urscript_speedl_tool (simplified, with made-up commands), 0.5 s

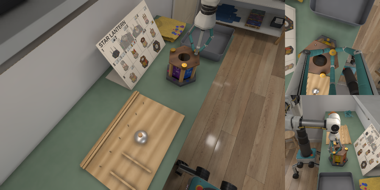R 228 556 591, 0 100 0, 67 0 -74, 19, tips 0 -15 199, 15 9 199, -13 7 200. Base. Camera 706, -7 85 52, 100 8 0

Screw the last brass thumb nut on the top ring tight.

speedl(in_tool([0.002, 0.001, 0.000, -0.01, 0.01, 0.95]), a=5)
rq_move(248)
set_thumb([0.000, -0.006, 0.002])
set_index([0.002, 0.002, 0.002])
set_middle([-0.004, 0.001, 0.000])
set_base([0.000, 0.000, 0.000])
